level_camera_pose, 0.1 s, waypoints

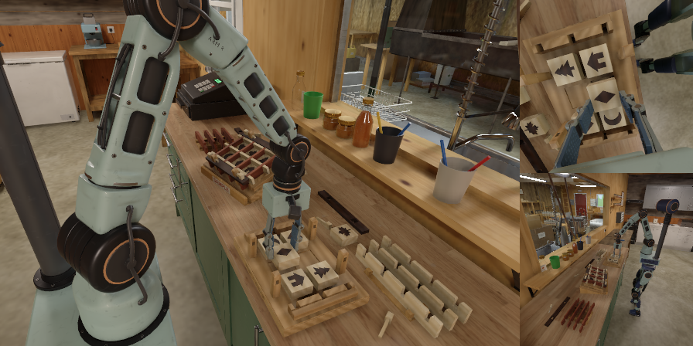R 67 559 619, 0 100 1, -92 0 -40, 57. Base. Camera 650, 1 49 87, 100 -2 0
R517640405500600501408500460057 B500500500

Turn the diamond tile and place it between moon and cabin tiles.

R517644405501600500409501459048
